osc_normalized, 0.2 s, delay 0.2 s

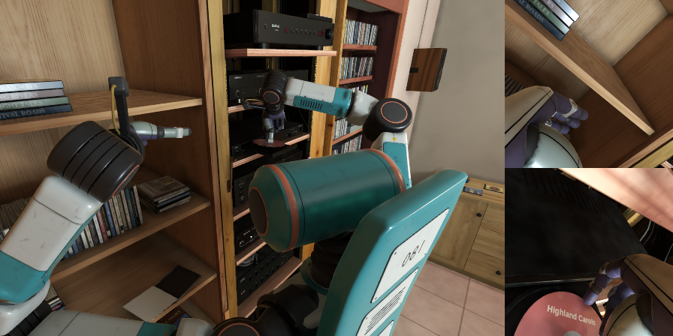R 516 -263 473, 1 -6 -100, 81 -59 4, 22, tips 16 16 107, 24 70 112, 7 36 87, -8 31 78, -18 32 70. L 327 164 614, 42 -90 -14, -90 -43 7, 93, tips 15 10 122, 21 -103 119, 4 -105 123, -13 -106 119, -28 -102 98. Camera -184 314 740, 75 -54 -38, -59 -81 -1

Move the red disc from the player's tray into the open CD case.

[-0.133, -0.030, 0.091, 0.000, 0.000, 0.000, 0.55, 0.000, 0.000, 0.000, 0.000, 0.000, 0.000, 0.000, 0.000, 0.000, 0.000, 0.000, 0.000, 0.000, 0.000, 0.000, 0.000, 0.000, 0.000, 0.000, 0.000, 0.000, -1.00, 0.000, 0.000, 0.000, 0.000, 0.000, 0.000, 0.000, 0.000, 0.000, 0.000, 0.000, 0.000, 0.000, 0.000, 0.000]
